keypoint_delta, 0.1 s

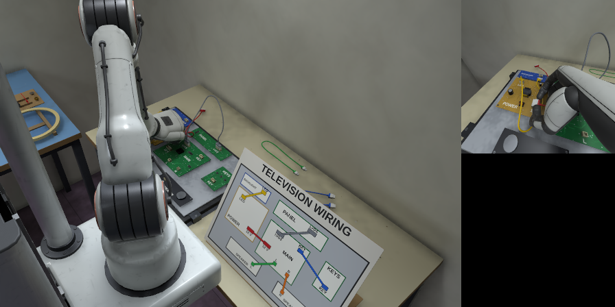R -249 922 1114, -31 86 41, 79 -1 61, 7, tips 24 45 155, 26 84 158, 9 63 95, -14 59 85, -31 57 77. Base. Camera 967, 0 67 74, 100 0 0

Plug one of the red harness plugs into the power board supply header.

R499502501505500504494500495t500505498i500496498m500499501r500500501l501500500 B500500500
